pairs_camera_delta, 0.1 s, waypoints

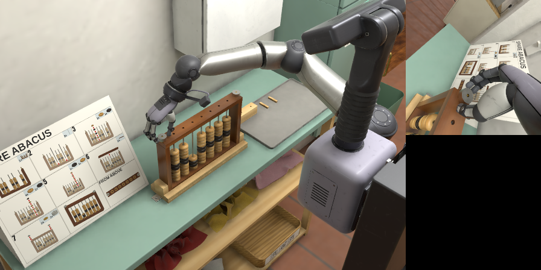R -110 1 1294, 1 74 67, -85 36 -38, 29, tips 12 19 105, 20 60 106, 6 60 105, -8 34 55. Base. Camera 1086, 0 -75 -66

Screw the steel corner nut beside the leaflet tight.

position x=-1 y=+1 z=+1 rotation rx=-0.1 ry=-23.8 rz=-21.1 grip=-10 thumb thumb_x=+1 thumb_y=+5 thumb_z=+0 index index_x=+0 index_y=-6 index_z=+0 middle middle_x=+0 middle_y=-5 middle_z=+0 ring ring_x=+0 ring_y=+0 ring_z=+0 | base forward=+0 left=+0 turn_left=+0.0
